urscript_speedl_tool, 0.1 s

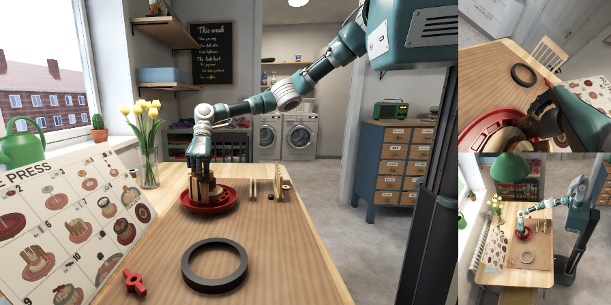R -81 251 665, 1 100 -6, -9 -6 -99, 4, tips 15 37 124, 24 56 126, 6 56 125, -10 43 56, -22 42 51. Base. Camera 1136, 0 24 97, 100 1 0

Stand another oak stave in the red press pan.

speedl(in_tool([-0.005, 0.001, 0.015, 0.00, 0.00, 0.00]), a=5)
rq_move(255)
set_thumb([0.000, 0.000, 0.000])
set_index([0.000, 0.000, 0.000])
set_middle([0.000, 0.000, 0.000])
set_ring([0.000, 0.000, 0.000])
set_little([0.000, 0.000, 0.000])
set_base([0.000, 0.000, 0.00])
